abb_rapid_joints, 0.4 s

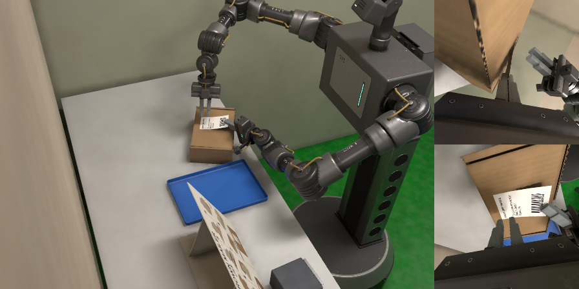R joints 100 48 -109 100 -59 7 78, 561 -291 135, 15 27 -95, -91 41 -3, 14. L joints 60 2 -107 88 18 -21 -17, 480 -245 99, 36 -91 -19, 23 -10 97, 0. Torso joints 712. Base. Camera 1056 1160 1370, -26 -69 -68, -94 34 1
T_ROB_R: MoveAbsJ [100.1,47.6,-109.3,100.4,-59.2,7.2,78.0], vmax, fine, tool0;
T_ROB_R: g_MoveTo 13.8;
T_ROB_L: MoveAbsJ [60.0,1.8,-106.8,88.3,17.9,-20.6,-17.3], vmax, fine, tool0;
T_ROB_L: g_MoveTo 0.1;
Set_torso [712.1];
Set_base [0.0,0.0,0.0];

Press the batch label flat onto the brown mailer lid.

T_ROB_R: MoveAbsJ [96.4,47.5,-109.7,99.7,-56.7,4.6,76.7], vmax, fine, tool0;
T_ROB_L: MoveAbsJ [60.0,1.8,-106.8,88.2,17.8,-20.5,-17.2], vmax, fine, tool0;
T_ROB_L: g_MoveTo 0.0;
